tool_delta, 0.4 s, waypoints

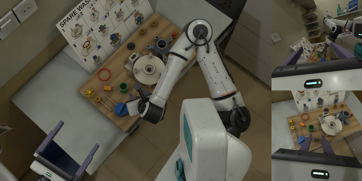R -23 1357 501, -19 81 55, 95 0 32, 43. L -215 1165 287, 52 7 85, 84 9 -53, 128. Camera 1493, -2 93 36, 100 2 0

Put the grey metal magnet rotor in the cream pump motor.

R499500504500500500482 L500500500500500500500
